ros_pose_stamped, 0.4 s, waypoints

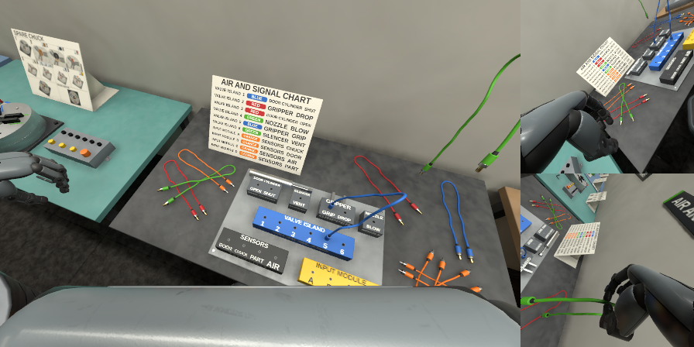R 456 -504 502, 25 -25 -94, 70 71 0, 0, tips 18 36 107, 25 53 108, 6 45 64, -14 43 56. L 333 470 306, -1 1 -100, -76 65 1, 25, tips 17 -26 123, 25 -67 125, 6 -67 124, -14 -68 121. Base. Head 0 57. Camera 120 0 715, 54 0 -84, 0 -100 0
right_pose: {position: {x: 0.4562, y: -0.5036, z: 0.5022}, orientation: {x: 0.375, y: 0.910, z: -0.068, w: 0.163}}
right_gripper: {position: 0.0000}
right_thumb: {thumb_x: 0.0175, thumb_y: 0.0362, thumb_z: 0.1071}
right_index: {index_x: 0.0245, index_y: 0.0532, index_z: 0.1085}
right_middle: {middle_x: 0.0056, middle_y: 0.0451, middle_z: 0.0635}
right_ring: {ring_x: -0.0136, ring_y: 0.0431, ring_z: 0.0562}
left_pose: {position: {x: 0.3326, y: 0.4696, z: 0.3064}, orientation: {x: 0.421, y: -0.907, z: -0.004, w: 0.001}}
left_gripper: {position: 0.0246}
left_thumb: {thumb_x: 0.0165, thumb_y: -0.0261, thumb_z: 0.1235}
left_index: {index_x: 0.0254, index_y: -0.0672, index_z: 0.1248}
left_middle: {middle_x: 0.0056, middle_y: -0.0672, middle_z: 0.1243}
left_ring: {ring_x: -0.0145, ring_y: -0.0679, ring_z: 0.1210}
base: {forward: 0.0000, left: 0.0000, turn_left: 0.000}
head: {pan: -0.001, tilt: 0.999}

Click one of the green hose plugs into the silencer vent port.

right_thumb: {thumb_x: 0.0183, thumb_y: 0.0422, thumb_z: 0.1044}
right_index: {index_x: 0.0245, index_y: 0.0474, index_z: 0.1050}
right_middle: {middle_x: 0.0056, middle_y: 0.0451, middle_z: 0.0634}
right_ring: {ring_x: -0.0134, ring_y: 0.0426, ring_z: 0.0564}
left_pose: {position: {x: 0.3324, y: 0.4697, z: 0.3064}, orientation: {x: 0.421, y: -0.907, z: -0.004, w: 0.001}}
left_gripper: {position: 0.0248}
left_thumb: {thumb_x: 0.0157, thumb_y: -0.0257, thumb_z: 0.1234}
left_index: {index_x: 0.0251, index_y: -0.0672, index_z: 0.1248}
left_ring: {ring_x: -0.0148, ring_y: -0.0671, ring_z: 0.1210}
base: {forward: -0.0065, left: 0.0000, turn_left: -0.007}
